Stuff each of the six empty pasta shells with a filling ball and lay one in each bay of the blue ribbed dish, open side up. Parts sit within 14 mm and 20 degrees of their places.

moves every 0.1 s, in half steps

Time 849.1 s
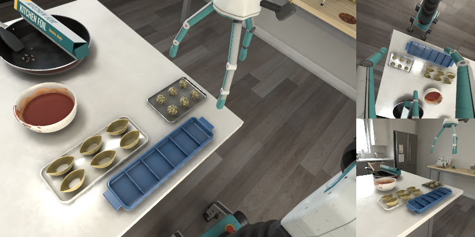C554 R533588347500600500418500443175t500404700i583548700m417548700e620515366

R500498496
B500503506
B501511520
B503522537
B503530551
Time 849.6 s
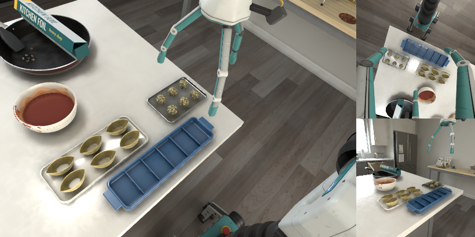C554 R524588340499600499422499437175t500404700i583548700m417548700e610515364

B503535560
B503536561
B503531554
B502522542
R513496509 B501512525
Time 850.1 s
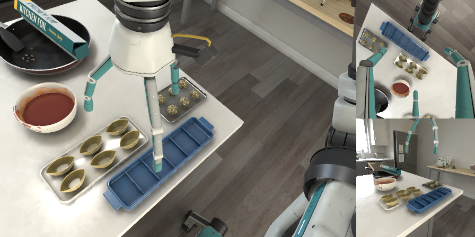C554 R496589310501600500436501423175t500404700i583548700m417548700e578515353

hold
hold
hold
hold
hold
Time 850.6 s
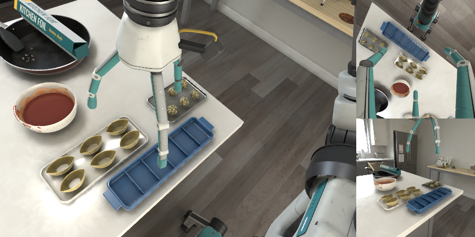C554 R498588313500600499437499423175t500404700i583548700m417548700e577516354

hold
hold
hold
hold
hold
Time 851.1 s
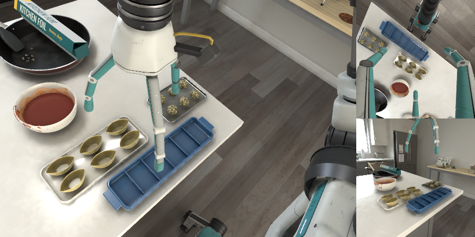C554 R497588311500600500437500423175t500404700i583548700m417548700e576515353

R507510513500490500500t500502500i498499500m502499500
R512522528500478500500t500508500i493496500m507496500
R521542555500468500500t500512500i490494500m510494500
R529556574500460500500t500511500i490494500m510494500
R535570587502456500500t500511500i490495500m509495500
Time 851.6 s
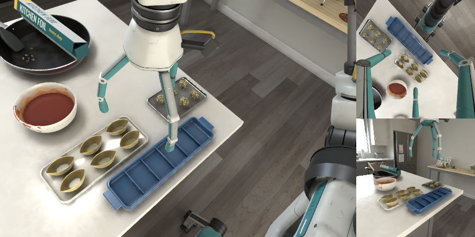C554 R501596321500600499452500412152t500417700i571541700m429541700e579519361

R536580591502454500500t500511500i490495500m510495500
R536584591502454500500t500511500i491495500m509495500
R536586591500454500500t500511500i491494500m509494500
R536588591500454500500t500511500i491494500m509494500
R536588591500454500500t500511500i490494500m510494500e544564569
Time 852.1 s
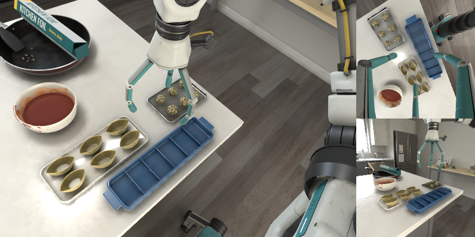C554 R508613341500600499483499402116t500436700i556532700m443532700e587531378

R536588591502454500500t500511500i490495500m510495500
R536586589502456500500t500511500i490494500m510495500
R536586591502456500500t500511500i490494500m510494500
R536586589502454500500t500512500i490494500m510494500
R532588579502454500500t500512500i490494500m510494500
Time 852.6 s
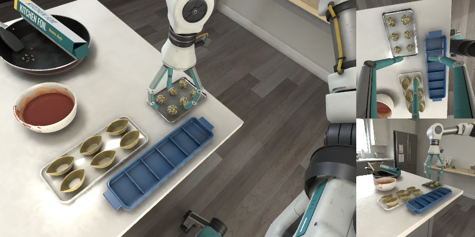C554 R515631360500600500515500401080t500455700i540523700m459523700e596545390

R527586566502454500500t500512500i490494500m510494500
R519578547500454500500t500502500i498499500m502499500e522552528
R512568532500456500500t500506499i492496499m508496499
R507552517500458500500t500503500i498499500m502499500
R503538506502464500500t500504500i496498500m504497500
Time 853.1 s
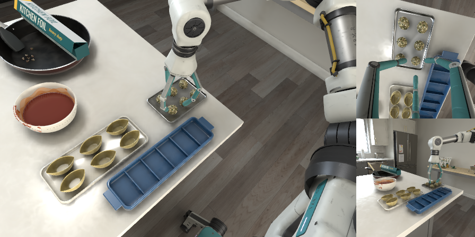C554 R518646369500600499545499411059t500465699i531518699m469518699e601555396

R502522500502476500500t500504499i495497499m504497499
Rt500501500i499499500m502499500
hold
Rt500498501
Rt500499500
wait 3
R499494494
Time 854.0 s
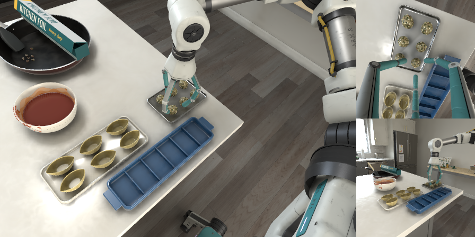C554 R519649369500600500552500414056t500466699i530517700m470517700e600557397

hold
hold
hold
hold
R501514496t500504500i496498500m504498500
R503530495t500510500i491495500m509495500
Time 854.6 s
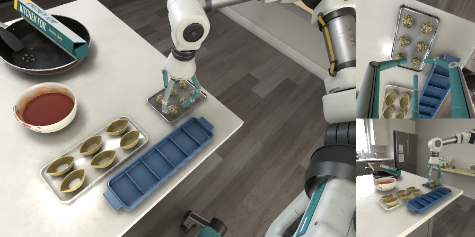C554 R518648368500600500552500414054t500466699i529517700m471517700e600556397

R503536495t500512500i489494500m510494500
R501530496t500512500i489494500m510494500
Rt500501500i498499500m502499500
Rt500505499i493496498m507496498
Rt500507498i492495497m508495497
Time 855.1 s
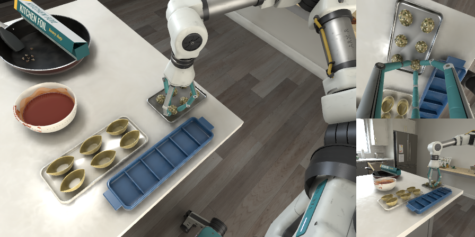C554 R519654368500600500552500414028t500479699i517510699m483510699e599559398

hold
Rt500504499i496497499m503498499
hold
R500496498
R500488498500498502500
R500472498500492502500
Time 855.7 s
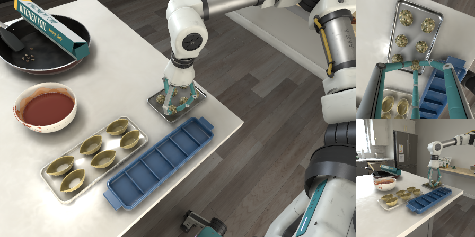C554 R519653368500600500552500415023t500481699i516509699m485509698e599559398

R499456496500484500500m504498499
R496446491500472500500i495497498e507484495
R489442484500460500500e498482492
R476448472500452500500e484482491
R466460464500450500500
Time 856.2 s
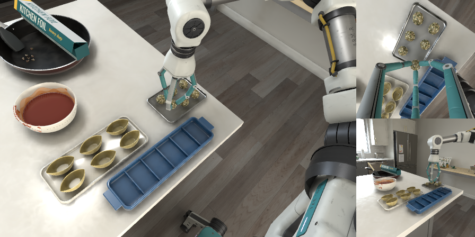C554 R516643366500600500571500429023t500481699i515509698m485509698e599555396

R456476453500448500500
R451488448500448500500
R449494445500448500500
R449496445500448500500
R449498445500448500500
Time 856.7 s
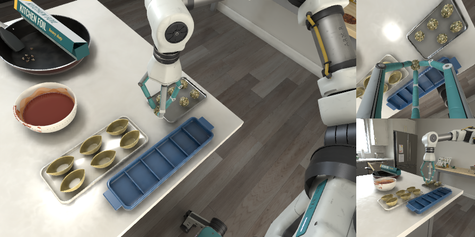C554 R506641356500600500592500460023t500481699i515509698m485509698e587554393

R448498443500448500500
R448498443500448502500e436500476
R448498443500448502500e438502475
R449498445500450502500
R449498445500450500500
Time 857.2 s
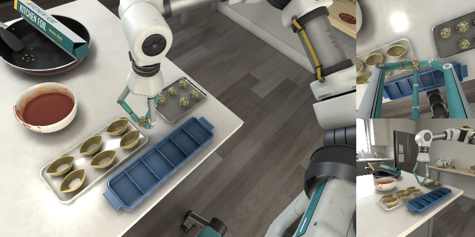C554 R495641345500600500600500496023t500481699i515509698m485509698e573554388

R451498448500448500500
R458500453500448500500
R466498462500452502500
R476500472500460502500
R486498482500474502500i497498499m503498499
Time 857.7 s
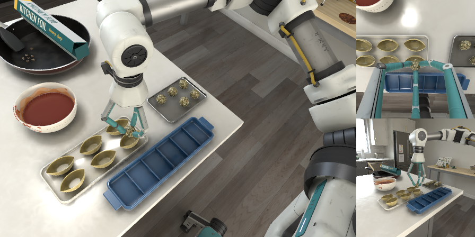C554 R488642337500600500596500528023t500481699i515509698m485509698e563557384

hold
hold
hold
hold
R502520500500506498500
R504542499500510498500
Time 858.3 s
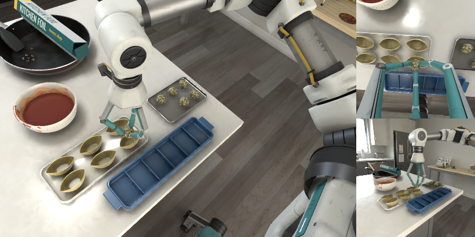C554 R487642337500600500595500531023t500481699i515509698m485509698e562557384

R504548499
R504540497
hold
R501510496
hold
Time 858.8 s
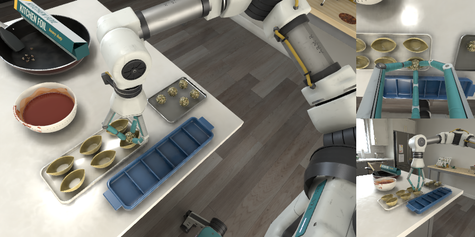C554 R488649337500600500596500528023t500481699i515509698m485509698e561561385

hold
hold
hold
Rt500501500i498499500m501499500
Rt500499500i500500501m500500501
Ri501500500m499500500
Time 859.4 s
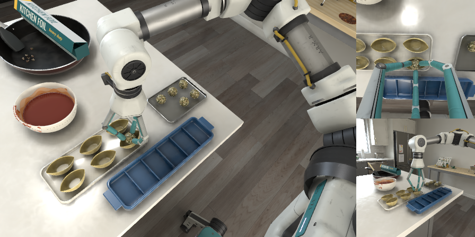C554 R488650337500600500596500528023t500481699i515509699m485509699e561561385

Rt500498500i502501500m498501500
Rt500492500i508505500m492505500
R502498498t500486500i512507500m487507500
Rt500485500i514508500m486508500
hold
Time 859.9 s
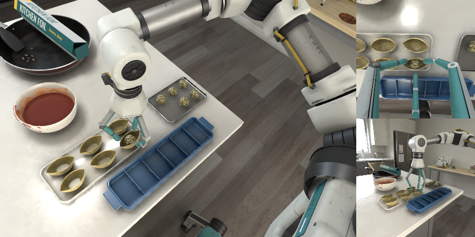C554 R488650337500600500596500528055t500465699i529517699m471517699e561561385

Rm495503501
hold
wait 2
R494512501500494500500t500504501i496498501m505497500e496508501
R488526502500490500500e489512498
R488526502t500504500i496498500m505497499e490516500
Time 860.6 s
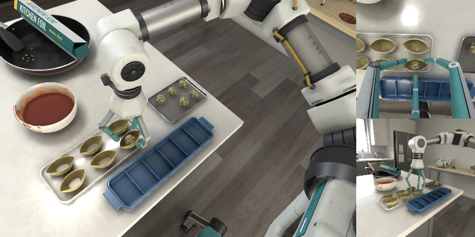C554 R487652337500600500595500530054t500466700i529517700m471517700e560562384

Rt500506500i495497500m505497500
Ri495497500m505497500
Rt500505500
Rt500502499i498499499m502499499
Rt500506499i492496498m508496498
R502494498t500506498i491495497m509495497
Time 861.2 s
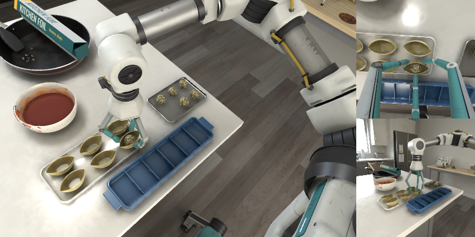C554 R486654338500600500595500532046t500472699i526515700m474515700e560563384

R502486498
R502472498500506500500m509495498
R502458498500514500500i492497498
R508448498500528500500
R516446501500538500500
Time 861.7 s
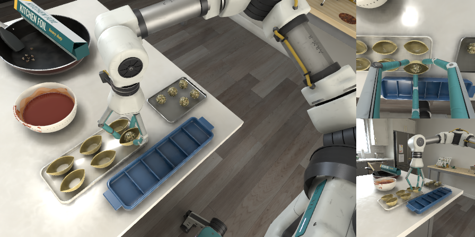C554 R487648338500600500597500525044t500473699i525514699m475514700e561560384

R531454504500544500500
R544464508502548500500
R557478509502548500500
R565488512500548500500e559476519
R569494511500548500500e563478520
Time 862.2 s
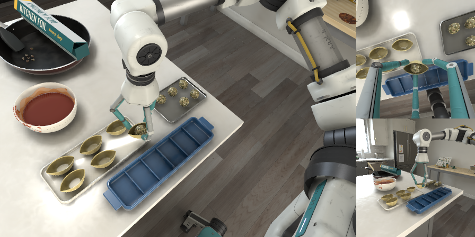C554 R496642340500600500600500493044t500473699i525514699m475514700e570554387

R570496513500548500500e563484520
R570498513500548498500
R570498513500548498500i492498498
R570498513500550498500
R572498513500550500500
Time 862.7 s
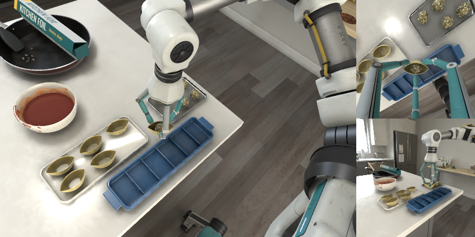C554 R510642343500600500591500459044t500473699i525515699m474514700e583551391

R571498511500548500500
R570498513500548498500
R569498511500548498500
R570498513502548498500e571496511
R570500513502548498500e575496510
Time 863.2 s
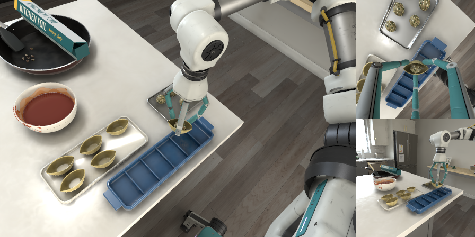C554 R524642346500600500572500431044t500473699i524515699m474514700e597550394

R569500511500548500500
R565504510500548500500
R557508509500548500500
R544510508502544498500
R532510506502538498500
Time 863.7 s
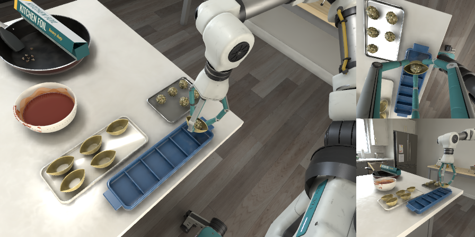C554 R537643349499600500545500411044t500473699i524515699m474514700e611551395

R521506502500526498500
hold
hold
hold
hold
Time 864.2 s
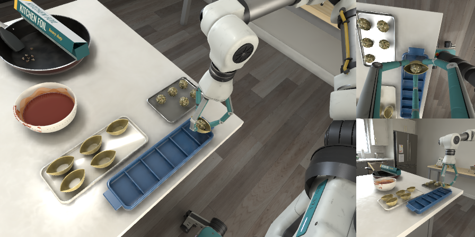C554 R540644350500600499534499406044t500473699i524515699m474514700e613552395

R500518498502512500500
R500536500502524500500
R500544498502524500500e495528515
R500540498t500504500m510496497e495536517
R501530496e501532516
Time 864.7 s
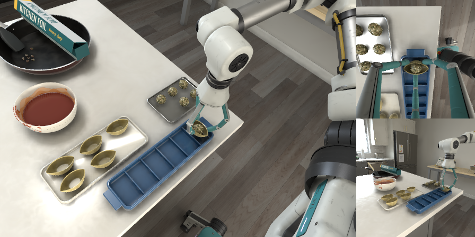C554 R540651350500600500523500403044t500473699i525515699m475515699e611555397

R502520498e504524511
R500510498500500502500e507512505
hold
hold
hold
Rt500503499i494498499m507497498
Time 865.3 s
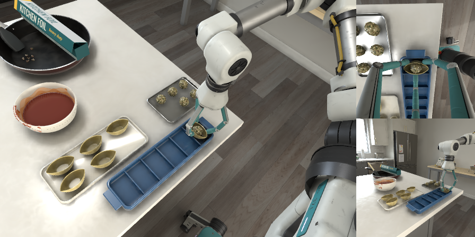C554 R540653350500600500523500403044t500473699i525515699m475515699e610557398

Rt500501500i498499500m503499500
Rt500499500i501500500m499500500
R499494496t500498500i501501500m499501500
R499490496t500498500i501501500m499501500
R499482496t500498500i502502500m498501500
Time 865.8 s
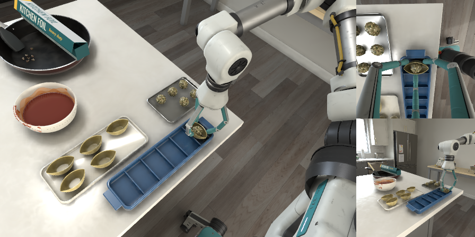C554 R539653350500600500523500403048t500471699i526516699m473516699e610557397

R502468498t500496500i503502500m497502500
R500456498t500495500m498501500
R491460506500498500500
R479470516i501500500
R460484534
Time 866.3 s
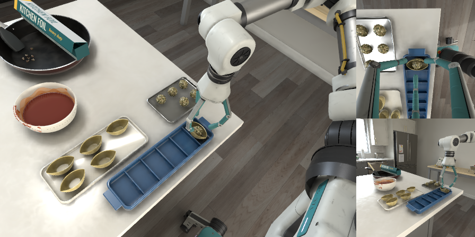C554 R538646351500600500524500403055t500466699i529517699m471517699e612555397

R444490548500498500500
R431494562500496500500e469504500
R420496571
R415500576
R413502578502498500500
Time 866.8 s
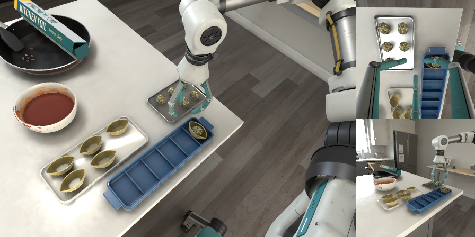C554 R524645364500600499525499403056t500466699i529517699m471517699e605556397

R420508573502496500500
R429512563
R444514549
R458514535500498502500
R476508521
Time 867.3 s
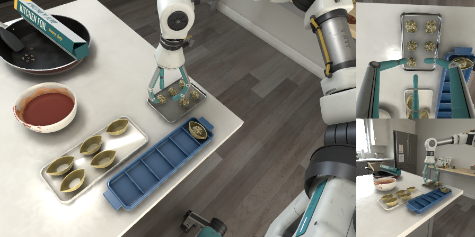C554 R511648376501600500527499404056t500466699i529517699m471517699e595559397

hold
R496500501
hold
hold
R502514498t500503500i498498500m502498500e500500500
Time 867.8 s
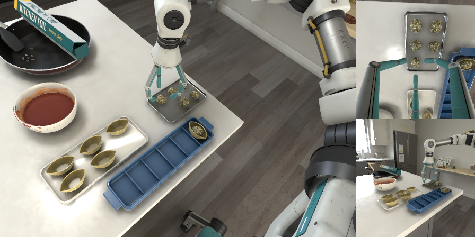C554 R509649378500600499528499404055t500466699i529517699m471517699e594560397

R502528498502500502500t500508500i493496500m507496500e498508502
R502532498t500512500i490494500m510494500e499512504
R502526498t500512500i490494500m510494500e497516505
R502516498500500500500t500512500i490494500m510494500e501510504
Rt500503499i496498499m504497499
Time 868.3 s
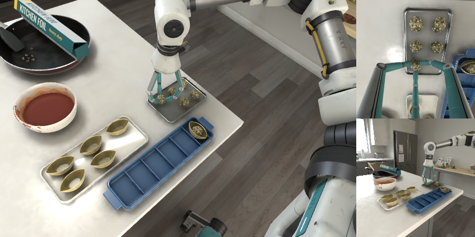C554 R509654379500600500528500404025t500482700i517510700m484509700e594561398

Rt500506498i492495497m508495497
hold
Rt500506499i493496498
R500498498
R500494498
R499488496m507497498
R499472496500496500500
